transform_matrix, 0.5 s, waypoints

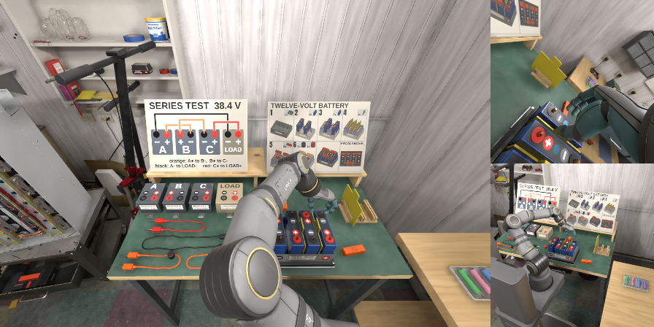R 437 -19 167, 0 -4 -100, 5 -100 4, 29, tips 13 18 104, 18 60 106, 4 59 105. Base. Camera 23 169 689, 76 9 -65, 12 -99 0
matrix: 0.999 0.053 -0.003 0.437 0.053 -0.998 -0.037 -0.019 -0.005 0.037 -0.999 0.167; gripper: 0.029; thumb: 0.013 0.018 0.104; index: 0.018 0.060 0.106; middle: 0.004 0.059 0.105
base: 0.000 0.000 0.000

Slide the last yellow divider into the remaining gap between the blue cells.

matrix: 0.993 0.117 0.003 0.560 0.117 -0.993 -0.003 -0.185 0.003 0.003 -1.000 0.157; thumb: 0.013 0.019 0.105; index: 0.018 0.060 0.105
